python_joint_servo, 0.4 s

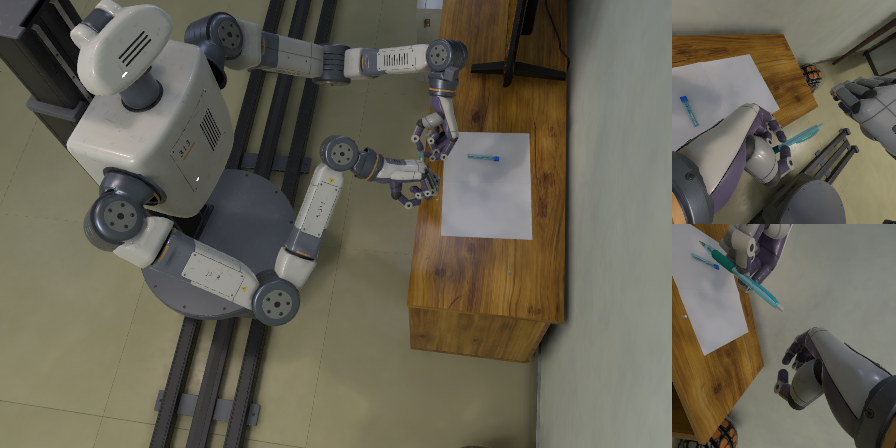R joints 52 2 -63 102 -5 -91 14, 577 74 633, 55 -37 -75, 73 65 21, 1, tips 17 35 106, 18 59 108, 7 44 74, -10 41 66, -21 40 59. L joints 33 32 -6 88 82 -100 41, 526 206 603, -50 -75 -43, -82 24 53, 0, tips 18 -35 106, 19 -55 108, 6 -45 62, -10 -43 56, -22 -42 51. Torso joints 332. Base. Camera 757 -555 1856, -25 39 -89, 93 34 -12
right.servo_j([0.909, 0.027, -1.104, 1.780, -0.093, -1.596, 0.248])
right.gripper.move(0.001)
right.move_thumb(0.017, 0.035, 0.106)
right.move_index(0.018, 0.059, 0.108)
right.move_middle(0.007, 0.044, 0.074)
right.move_ring(-0.010, 0.041, 0.066)
right.move_little(-0.021, 0.040, 0.059)
left.servo_j([0.567, 0.553, -0.112, 1.543, 1.437, -1.738, 0.715])
left.gripper.move(0.000)
left.move_thumb(0.018, -0.035, 0.106)
left.move_index(0.019, -0.055, 0.108)
left.move_middle(0.006, -0.045, 0.062)
left.move_ring(-0.010, -0.043, 0.056)
left.move_little(-0.022, -0.042, 0.051)
torso.move(0.332)
base.move(0.000, 0.000, 0.000)

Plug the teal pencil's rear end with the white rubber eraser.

right.servo_j([0.886, -0.026, -1.148, 1.593, 0.079, -1.415, 0.121])
right.move_little(-0.021, 0.039, 0.059)
left.servo_j([0.530, 0.701, -0.087, 1.483, 1.564, -1.744, 0.610])
left.move_thumb(0.018, -0.040, 0.104)
left.move_index(0.020, -0.050, 0.105)
left.move_ring(-0.011, -0.043, 0.055)
left.move_little(-0.021, -0.041, 0.052)
